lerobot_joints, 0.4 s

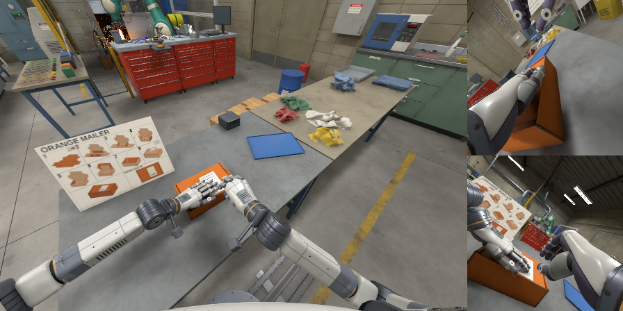R joints 5 28 -48 130 -20 -38 41, 445 17 969, 59 39 -71, 59 39 71, 14, tips 15 32 124, 21 61 125, 4 61 125, -12 62 122, -28 64 109. L joints 15 50 -48 113 40 -27 4, 465 117 830, 23 -25 -94, -65 68 -34, 29, tips 56 -104 74, 27 -143 97, 4 -153 102, -17 -145 97, -40 -125 83. Torso joints 744. Base. Head -2 45. Camera 132 -3 1458, 71 -3 -70, -4 -100 0
{"right_j1.pos": 5.3, "right_j2.pos": 27.8, "right_j3.pos": -47.9, "right_j4.pos": 129.9, "right_j5.pos": -19.8, "right_j6.pos": -37.8, "right_j7.pos": 40.8, "right_grip.pos": 15, "right_thumb_x.pos": 14.8, "right_thumb_y.pos": 32.1, "right_thumb_z.pos": 124.3, "right_index_x.pos": 21.2, "right_index_y.pos": 61.1, "right_index_z.pos": 125.0, "right_middle_x.pos": 4.3, "right_middle_y.pos": 61.1, "right_middle_z.pos": 125.4, "right_ring_x.pos": -12.2, "right_ring_y.pos": 61.5, "right_ring_z.pos": 122.0, "right_little_x.pos": -27.5, "right_little_y.pos": 64.1, "right_little_z.pos": 109.4, "left_j1.pos": 14.9, "left_j2.pos": 49.8, "left_j3.pos": -48.2, "left_j4.pos": 113.2, "left_j5.pos": 40.1, "left_j6.pos": -27.3, "left_j7.pos": 4.1, "left_grip.pos": 31, "left_thumb_x.pos": 55.5, "left_thumb_y.pos": -103.7, "left_thumb_z.pos": 74.3, "left_index_x.pos": 27.2, "left_index_y.pos": -143.3, "left_index_z.pos": 96.7, "left_middle_x.pos": 3.9, "left_middle_y.pos": -152.9, "left_middle_z.pos": 101.8, "left_ring_x.pos": -17.4, "left_ring_y.pos": -144.9, "left_ring_z.pos": 97.3, "left_little_x.pos": -40.2, "left_little_y.pos": -124.6, "left_little_z.pos": 83.3, "t1.pos": 744.0, "forward.pos": 0.0, "left.pos": 0.0, "turn_left.pos": 0.0, "pan.pos": -2.5, "tilt.pos": 44.8}

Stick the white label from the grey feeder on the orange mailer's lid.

{"right_j1.pos": 5.4, "right_j2.pos": 27.8, "right_j3.pos": -47.8, "right_j4.pos": 129.7, "right_j5.pos": -19.7, "right_j6.pos": -37.7, "right_j7.pos": 40.8, "right_grip.pos": 15, "right_thumb_x.pos": 14.8, "right_thumb_y.pos": 31.8, "right_thumb_z.pos": 124.3, "right_index_x.pos": 21.2, "right_index_y.pos": 61.1, "right_index_z.pos": 125.0, "right_middle_x.pos": 4.3, "right_middle_y.pos": 60.8, "right_middle_z.pos": 124.9, "right_ring_x.pos": -12.2, "right_ring_y.pos": 61.5, "right_ring_z.pos": 122.0, "right_little_x.pos": -27.5, "right_little_y.pos": 64.2, "right_little_z.pos": 109.4, "left_j1.pos": 14.8, "left_j2.pos": 49.1, "left_j3.pos": -49.0, "left_j4.pos": 111.5, "left_j5.pos": 40.2, "left_j6.pos": -25.9, "left_j7.pos": 3.1, "left_grip.pos": 30, "left_thumb_x.pos": 55.5, "left_thumb_y.pos": -103.6, "left_thumb_z.pos": 74.3, "left_index_x.pos": 27.3, "left_index_y.pos": -143.0, "left_index_z.pos": 97.4, "left_middle_x.pos": 4.9, "left_middle_y.pos": -153.7, "left_middle_z.pos": 101.7, "left_ring_x.pos": -17.5, "left_ring_y.pos": -144.5, "left_ring_z.pos": 97.6, "left_little_x.pos": -40.1, "left_little_y.pos": -124.6, "left_little_z.pos": 83.2, "t1.pos": 743.9, "forward.pos": 0.1, "left.pos": -0.1, "turn_left.pos": 0.0, "pan.pos": -2.5, "tilt.pos": 44.8}
